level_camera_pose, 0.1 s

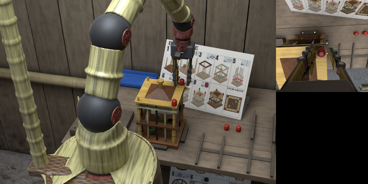R 142 1018 1507, 0 100 -1, 96 0 -28, 36. Base. Camera 1261, -3 58 81, 100 4 0
R535755627500600499596500472036 B500500500

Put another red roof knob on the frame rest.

R535755627500600499596500472000
